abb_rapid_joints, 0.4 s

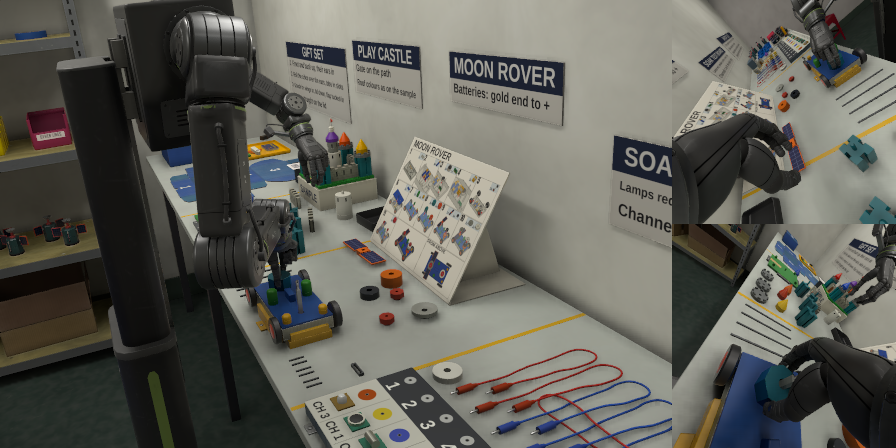R joints -10 19 -60 109 5 -51 -8, 191 67 869, 0 0 -100, 37 93 0, 43, tips 13 11 105, 20 67 105, 6 67 105, -9 35 47, -18 34 43. L joints 67 77 -105 93 130 -44 -94, 388 358 981, -1 0 -100, -18 98 0, 26, tips 12 -20 104, 20 -58 105, 5 -58 105, -8 -34 55, -18 -33 50. Torso joints 922. Base. Camera -120 -1171 1451, 32 88 -35, 92 -38 -9
T_ROB_R: MoveAbsJ [-10.3,18.8,-60.5,109.3,4.7,-51.3,-7.8], vmax, fine, tool0;
T_ROB_R: g_MoveTo 43.2;
T_ROB_R: Set_thumb [12.8,10.9,104.7];
T_ROB_R: Set_index [19.6,66.7,105.1];
T_ROB_R: Set_middle [5.5,66.7,105.0];
T_ROB_R: Set_ring [-8.7,35.0,47.0];
T_ROB_R: Set_little [-18.2,34.5,42.8];
T_ROB_L: MoveAbsJ [67.1,76.9,-105.2,92.5,130.4,-44.5,-94.1], vmax, fine, tool0;
T_ROB_L: g_MoveTo 25.6;
T_ROB_L: Set_thumb [12.1,-20.1,104.5];
T_ROB_L: Set_index [19.9,-58.3,104.9];
T_ROB_L: Set_middle [5.2,-58.5,105.1];
T_ROB_L: Set_ring [-7.9,-33.5,55.2];
T_ROB_L: Set_little [-18.3,-32.6,49.9];
Set_torso [922.2];
Set_base [0.0,0.0,0.0];

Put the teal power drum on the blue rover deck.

T_ROB_R: g_MoveTo 50.0;
T_ROB_R: Set_thumb [12.7,7.0,104.7];
T_ROB_R: Set_index [19.7,70.2,105.1];
T_ROB_R: Set_middle [5.4,70.1,105.1];
T_ROB_R: Set_ring [-8.9,35.1,46.8];
T_ROB_R: Set_little [-17.8,34.5,42.7];
T_ROB_L: Set_thumb [12.2,-19.6,104.5];
T_ROB_L: Set_index [19.9,-58.4,104.9];
T_ROB_L: Set_ring [-8.0,-33.6,55.2];
T_ROB_L: Set_little [-18.2,-32.5,50.0];
Set_base [0.0,0.1,0.0];
